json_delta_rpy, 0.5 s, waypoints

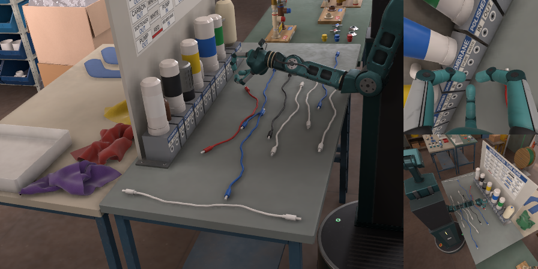R -46 -572 81, -17 -84 -52, 9 51 -85, 21, tips 0 -19 137, 16 9 136, -16 9 136. Base. Camera 1620 -41 850, -80 -33 -50, -32 94 -12

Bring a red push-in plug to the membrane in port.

{"arm": {"position": {"x": -0.2, "y": -2.6, "z": -0.2}, "rotation": {"roll": -1.9, "pitch": -1.1, "yaw": -7.7}, "thumb": {"thumb_x": 0.0, "thumb_y": -0.1, "thumb_z": 0.1}, "index": {"index_x": 0.4, "index_y": 0.3, "index_z": 0.5}, "middle": {"middle_x": -0.2, "middle_y": 0.2, "middle_z": 0.2}}}
